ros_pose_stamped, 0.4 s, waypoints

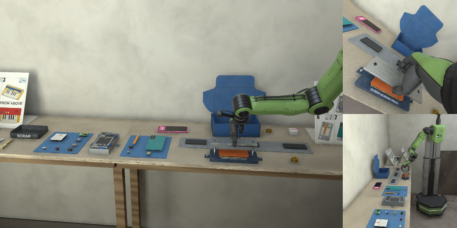R 369 -499 83, -2 -3 -100, -18 -98 3, 48, tips 16 14 124, 24 77 125, 6 77 125, -10 43 56. Base. Camera 715 815 675, -6 -94 -34, -100 6 0
pose: {position: {x: 0.3694, y: -0.4991, z: 0.0827}, orientation: {x: 0.996, y: -0.092, z: -0.010, w: 0.015}}
gripper: {position: 0.0479}
thumb: {thumb_x: 0.0161, thumb_y: 0.0142, thumb_z: 0.1243}
index: {index_x: 0.0240, index_y: 0.0772, index_z: 0.1255}
middle: {middle_x: 0.0064, middle_y: 0.0771, middle_z: 0.1253}
ring: {ring_x: -0.0098, ring_y: 0.0428, ring_z: 0.0556}
base: {forward: 0.0000, left: 0.0000, turn_left: 0.000}

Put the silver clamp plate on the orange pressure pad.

pose: {position: {x: 0.3686, y: -0.4972, z: 0.0680}, orientation: {x: 0.997, y: -0.080, z: -0.006, w: 0.009}}
gripper: {position: 0.0329}
thumb: {thumb_x: 0.0171, thumb_y: 0.0472, thumb_z: 0.1163}
index: {index_x: 0.0224, index_y: 0.0599, index_z: 0.1222}
middle: {middle_x: 0.0060, middle_y: 0.0612, middle_z: 0.1211}
ring: {ring_x: -0.0098, ring_y: 0.0429, ring_z: 0.0556}
